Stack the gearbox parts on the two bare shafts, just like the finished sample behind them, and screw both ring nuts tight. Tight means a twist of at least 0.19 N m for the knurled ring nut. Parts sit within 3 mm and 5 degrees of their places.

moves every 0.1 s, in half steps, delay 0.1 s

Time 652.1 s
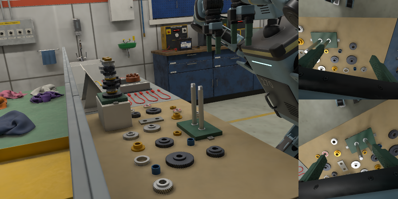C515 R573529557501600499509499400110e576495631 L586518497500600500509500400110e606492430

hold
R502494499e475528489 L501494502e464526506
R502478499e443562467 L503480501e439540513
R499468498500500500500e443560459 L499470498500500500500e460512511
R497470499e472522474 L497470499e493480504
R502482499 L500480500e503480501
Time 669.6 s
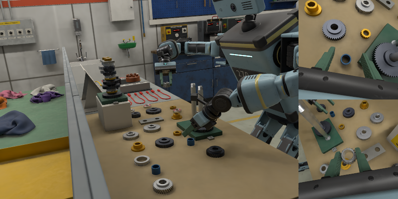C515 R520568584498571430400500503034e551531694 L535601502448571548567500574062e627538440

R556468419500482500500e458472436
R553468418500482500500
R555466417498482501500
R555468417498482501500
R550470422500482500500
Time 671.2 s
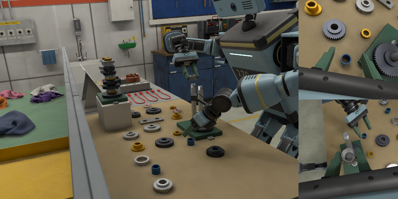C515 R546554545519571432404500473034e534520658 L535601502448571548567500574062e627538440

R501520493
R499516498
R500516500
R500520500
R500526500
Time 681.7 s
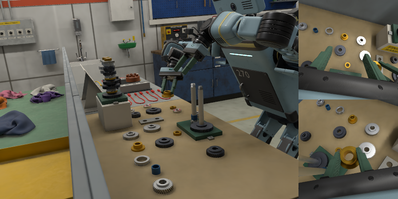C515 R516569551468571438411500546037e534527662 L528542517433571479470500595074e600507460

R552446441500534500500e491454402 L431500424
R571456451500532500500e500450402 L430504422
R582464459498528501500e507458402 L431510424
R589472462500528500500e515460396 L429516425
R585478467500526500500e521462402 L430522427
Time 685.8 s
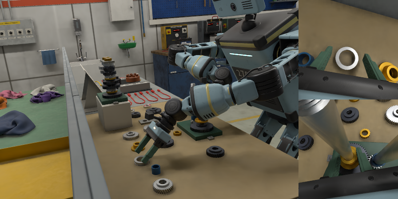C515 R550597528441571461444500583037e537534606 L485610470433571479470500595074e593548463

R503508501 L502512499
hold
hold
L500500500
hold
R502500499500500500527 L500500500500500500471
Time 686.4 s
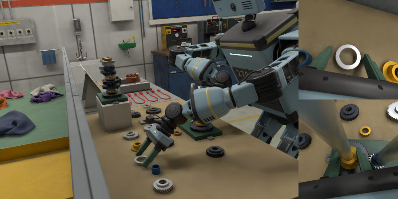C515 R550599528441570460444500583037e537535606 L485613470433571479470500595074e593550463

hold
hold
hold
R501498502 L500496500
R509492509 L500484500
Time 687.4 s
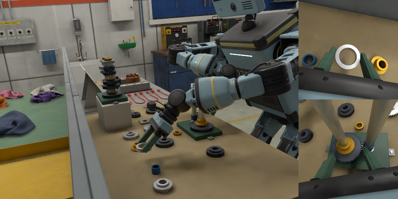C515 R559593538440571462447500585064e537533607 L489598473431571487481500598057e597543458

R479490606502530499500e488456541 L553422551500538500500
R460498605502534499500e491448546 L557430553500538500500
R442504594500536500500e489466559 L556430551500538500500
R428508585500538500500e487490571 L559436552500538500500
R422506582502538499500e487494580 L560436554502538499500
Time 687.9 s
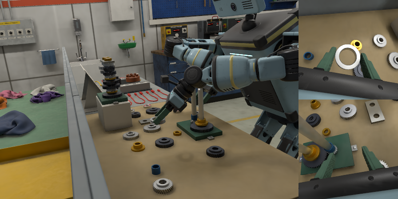C515 R549591565432571481474501596064e533524620 L504578487430570511516501599057e610531448

R423506584502534499500e490498590 L561444556502538499500
R428506588501532502500e497500589 L563446556500540500500
R432506592501532502500e503498588 L565448560500540500500
R440506595500532500500e507502592 L568458561500538500500
R440504595500532500500e512498592 L569460562500538500500
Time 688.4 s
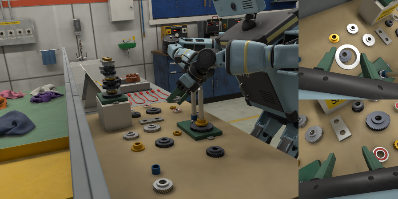C515 R529593589429571504505500600064e531523644 L521563502438571535550500587057e620525443

R435508589500532500500e516500583 L572468563502538499500
R426506577500532500500e518514577 L574472564502538499500
R417504569501532502500e516512562 L575474566500540500500
R415512565500530500500e514508542 L575484566499538498500
R421510555500528500500e510506526 L569486558502534499500
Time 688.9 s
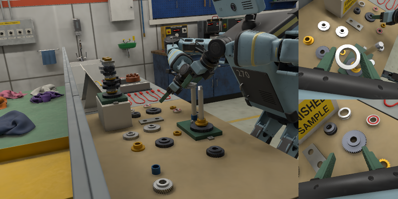C515 R509595611434571525535500594064e535525666 L541556520455571554577501564057e625524441

R434510546500524500500 L557490549502530499500
R458516528501516502500 L536502532500522500500
R480520513501510502500 L519510517500512500500
R495510503 L507504505
R500502500 L503500501502502499500
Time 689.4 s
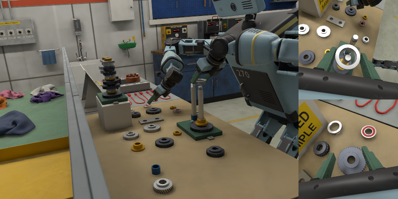C515 R497599620439571536550500586064e536527670 L552555529467571562588500547057e625524441

hold
hold
L499508503
L501520506
L501532506
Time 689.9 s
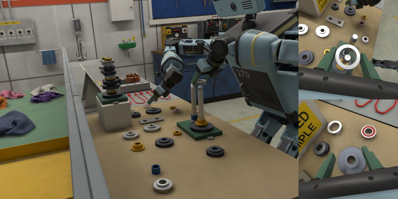C515 R497599620439570536550500586064e536527670 L552557529467571563589500547057e624525441

L499542503
L500562500
L502582499
L502590499
L499592498e495534503
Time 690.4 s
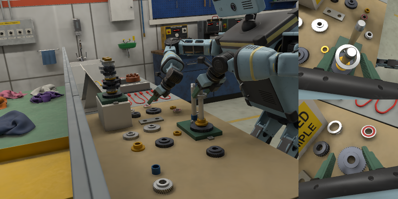C515 R497599620439570536550500586064e536527670 L552574530467571563589500546057e624531441

L499590498e495528503
L502586499
L503560501
L500528500
L500508500
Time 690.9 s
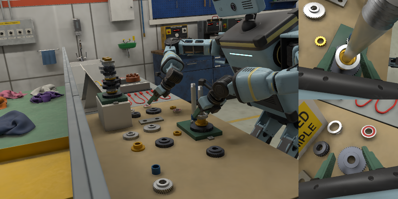C515 R497599620439570536550500586064e536527670 L552594530467570563589500547057e623540441

hold
hold
hold
R500508500 L500502500
R502518499 L500506500
R502530499 L500508500
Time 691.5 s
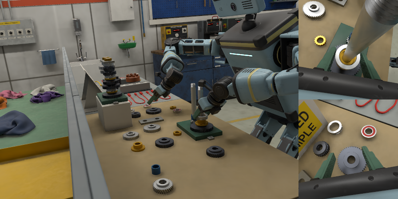C515 R497600620439570536550500586064e536528670 L552595530467571563588500547057e623541442

R502536499 L500510500
R503534501 L500514500
R502526499 L500516500
R500518500 L502514499
R500512500 L502512499498500501500
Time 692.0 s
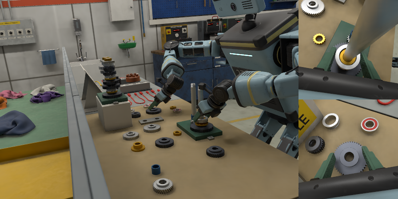C515 R497608620439570536550500586064e535533668 L552598530467571563589500547057e622543442

hold
L500504500
hold
hold
R500500500499500498471 L500504500500500500515
Re499492498
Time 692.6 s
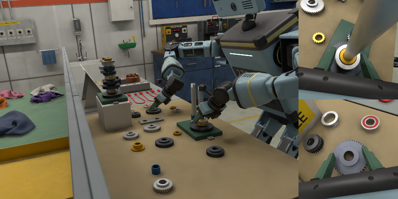C515 R497609620439570536550500586064e535534667 L552599530467571563589500547057e622543442

R500500500500500500500
L500500500
hold
hold
R500492500 L503496494
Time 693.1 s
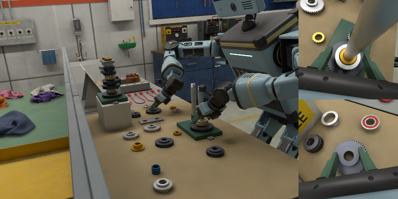C515 R497609620439571535550500587048e535533667 L552600530467571563589500547072e622544442

R500478500500498500500 L509488483
R507456487501492502500 L502480467500502500500
R519434464501486502500 L481476449500506500500
R532422446501480502500e499458489 L453478444500510500500
R534422438501476502500e497452479 L426488454500514500500
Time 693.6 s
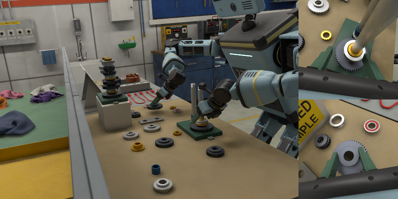C515 R500599615437571531543500590048e536529668 L550596521469571563590500544072e627542440

R537426434500474500500 L411496467500516500500e437506526
R538428433500474500500 L407500472500516500500
R539426430501474502500 L403500474498516501500
R541430429501474502500 L406508474500516500500
R541432429499474503500 L410508477500514500500
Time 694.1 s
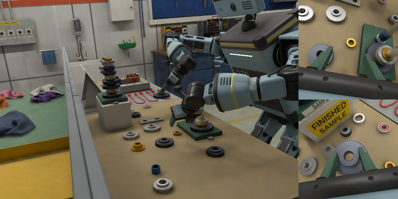C515 R511580597431571514520499598048e535517661 L525595512479571568596500529072e610545448

R541432429498474501500e504456461 L419510478498512501500
R543434428500474500500e505454459 L441512485498508501500
R543436426501472502500e505460456 L470518491498504501500
R544440423501472502500e507460455 L490518494498502501500
R546442422498472501500e511462453 L498508497
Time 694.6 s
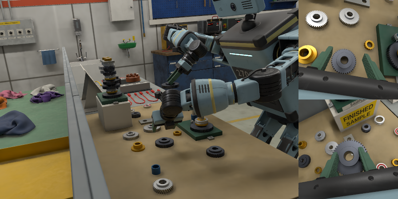C515 R522563577430571496494499600048e536506650 L509598508486570570598500521072e593548462

R547446419498472501500e510468449
R548454418500472500500e510474444
R551462415500472500500e512478439 L500500500
R554474411499472503500e512484434
R554484408499472503500e511490430
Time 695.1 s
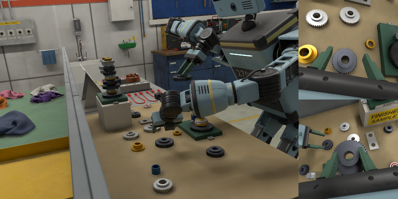C515 R536551554433571478469500595048e538498636 L509599508486571569598500520072e593549463

R554490408498474501500e514496426
R552496416500476500500e513500433
R547498424500476500500e514502442
R533500445498482501500e512502459
R518508471498490501500e504506479
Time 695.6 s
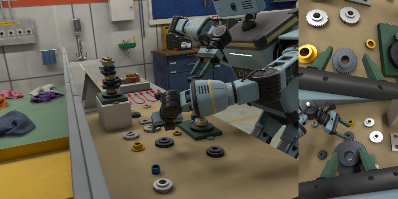C515 R549550531440571463447500585048e542497617 L509599508485571569598500521072e593549463

R507510492500494500500e499508494
R502504499e498502501
Re499498503
hold
hold
R499504498498500501500 L500500500500500500492
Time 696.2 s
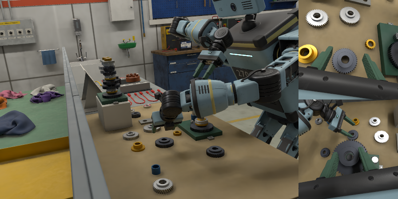C515 R551552528442571461444500583048e543499614 L509599508485571569598500521072e593549463

R497512495
R498514497
R499512498
R503514501
R503516501
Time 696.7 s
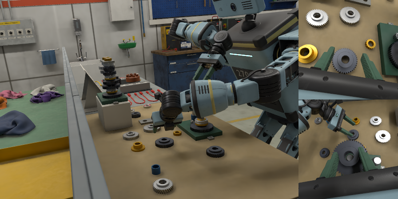C515 R550556528441571460444500583048e542501613 L509599508485571569598500521064e593549463

R501522502
R500532500e498512492
R501552502e497522486
R501570502e493534483
R501580502e493546479 L500508500
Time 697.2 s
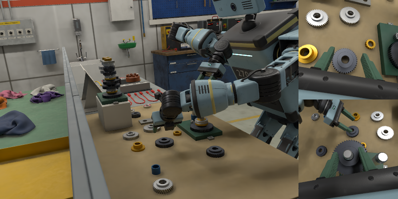C515 R550567528441570460444500583048e541505611 L509598508485571569598500521064e593549463

R501582502e495548478 L500518500
R503578501e496546480 L500528500
R503574501e495544482 L501536502
R501552502e499534489 L500534500e500512504
R501528502e499520494 L500528500e498512508
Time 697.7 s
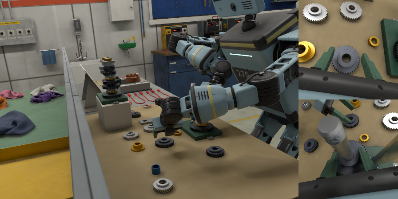C515 R550589528441571461444500583048e539518605 L509606508486571569598500521064e593552464

R503510501e499508498 L498514501
R503506501e501504497 L501512502
R501504502e498504501
Re500498500
L502500499
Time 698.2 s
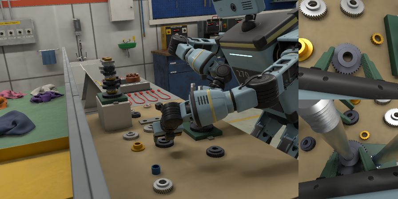C515 R550592528441570460444500583048e539522604 L509609508485571569598500521064e592554465

hold
R500502500502500499516 L500500500500500500471
hold
R500500500500500500500
hold
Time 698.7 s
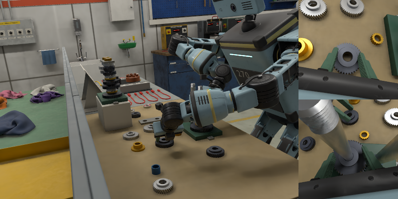C515 R550592528441571461444500583064e539521604 L509609508485571569598500521047e592554465

R503500501
R511494508
R522482515
R530458522500496500500
R536432524500492500500e503448519 L500498500
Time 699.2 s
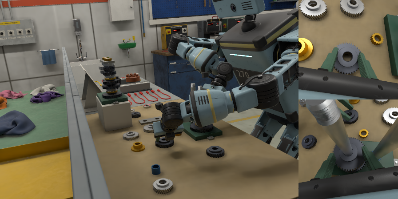C515 R554589530442571460444500583064e539521604 L509609508485571569598500521047e592554465

R527412519500490500500 L500486500
R516404512500486500500 L504466503500498500500
R507398505500482500500 L514436508500494500500
R502396503501482502500e505442554 L526410513500490500500
R492400511501480502500e506446568 L537400516501486502500
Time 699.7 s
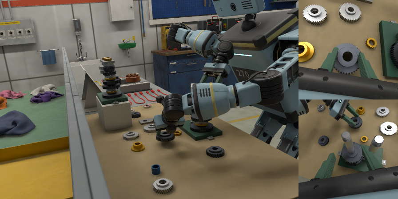C515 R559564533447570453433500575064e539506614 L511600509483571568597500524047e594550462

R482404521500478500500e500460587 L543400520503486501500
R464420538499478498500e494480609 L546400520502486499500
R449442553500478500500e490504622 L545404523502486499500
R438464566500478500500e493526627 L547406522500484500500
R434486571502480499500e497538627 L549406523500484500500
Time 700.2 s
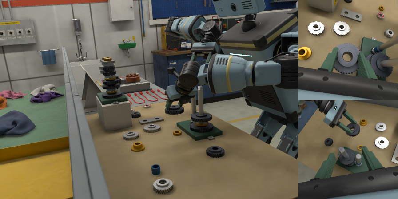C515 R550543543458570443419500559064e539498640 L523574515474571565593500537047e607536449

R432506572500480500500e504550623 L553406526501484502500
R434524571500480500500e510560613 L559414529503484501500
R438540566500480500500e516562599 L569428533502484499500
R446556560500480500500e520558582 L577448535502484499500
R453572551500480500500 L577470535500486500500
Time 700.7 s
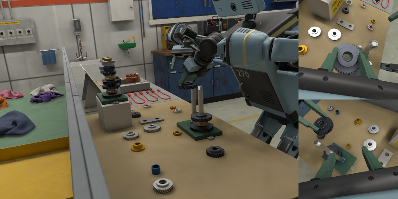C515 R532548562470571436410500543064e540512672 L540552523463571560586500552047e619523444

R461582542500482500500 L569488533500490500500
R468590536500482500500 L544504521502492499500
R470592533500482500500 L520514507
R474584528500484500500 L505510502
R480572522500488500500e509526516
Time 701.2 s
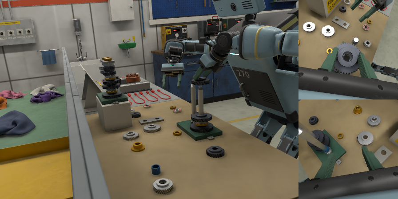C515 R522572573482571432404500526064e545528686 L552552529459571557581500558047e627520441

R489550513500492500500 Le501492502
R494532506
R498514501501498502500
hold
R500500500500500500500
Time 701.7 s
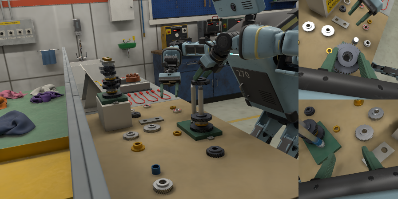C515 R520582576485571431402500521064e546533688 L552552529459571557581500558047e627519441

hold
R503500501 L500498500
R511502503500496500500 L499504503
R522508506500490500500 L498512505
R539518508500482500500 L498514505
R554524511500474500500 L499514503
R563528515500470500500 L503514501
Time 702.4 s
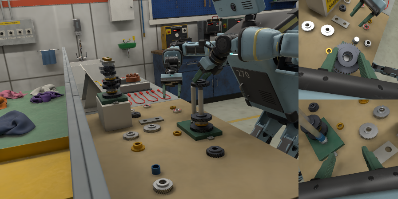C515 R524584577491571430401500513064e547534689 L552555530459571558581500558047e626520441

R566530516500470500500 L502516499
R568530515500468500500 L500524500
R568530515500468500500e510510513 L500534500
R568532515499468498500e508510510 L502548499
R563532515499470498500 L502558499
